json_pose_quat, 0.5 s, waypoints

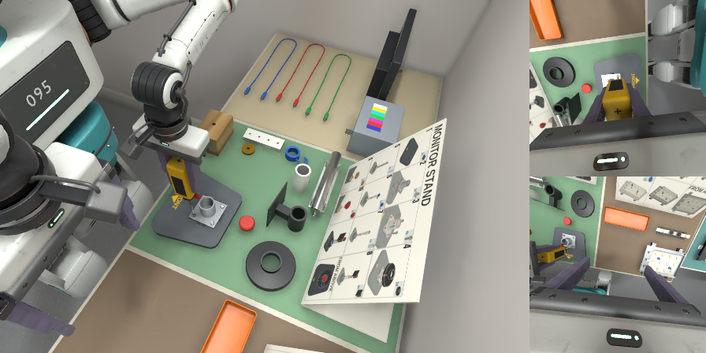R 380 -200 357, 0 0 -100, 0 -100 0, 128. L 334 58 168, 0 -1 -100, -100 3 0, 42. Base. Camera 607 -271 770, -16 55 -82, 94 33 4
{"right": {"position": [0.380, -0.200, 0.357], "rotation": [0.001, -1.000, 0.000, 0.000], "gripper": 0.128}, "left": {"position": [0.334, 0.058, 0.168], "rotation": [0.000, 0.695, -0.719, 0.004], "gripper": 0.042}, "base": [0.000, 0.000, 0.000]}

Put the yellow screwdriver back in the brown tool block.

{"right": {"position": [0.380, -0.200, 0.358]}, "left": {"position": [0.333, 0.062, 0.191], "rotation": [0.000, 0.694, -0.720, 0.003], "gripper": 0.032}}
